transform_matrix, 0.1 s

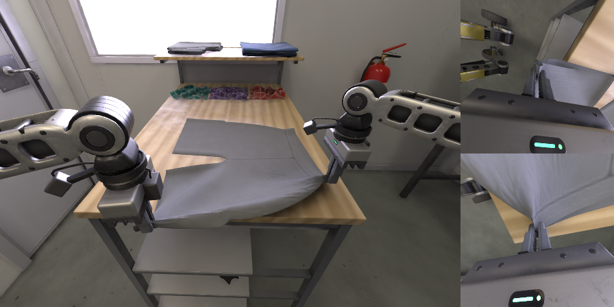R 502 -264 856, 0 0 -100, 100 -3 0, 6. L 353 159 874, 1 -1 -100, 99 12 1, 8. Base. Head 0 35. Camera 128 0 1196, 81 0 -58, 0 -100 0
right matrix: 0.026 1.000 0.001 0.502 1.000 -0.026 -0.002 -0.264 -0.002 0.001 -1.000 0.856; gripper: 0.006
left matrix: -0.117 0.993 0.014 0.353 0.993 0.117 -0.005 0.159 -0.007 0.013 -1.000 0.874; gripper: 0.008
base: 0.000 0.000 0.000
head: 0.001 0.619

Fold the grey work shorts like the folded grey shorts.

right matrix: 0.025 1.000 -0.003 0.479 1.000 -0.025 -0.001 -0.260 -0.001 -0.003 -1.000 0.858; gripper: 0.005
left matrix: -0.117 0.993 0.010 0.330 0.993 0.117 -0.004 0.163 -0.006 0.010 -1.000 0.878; gripper: 0.004
head: -0.002 0.619
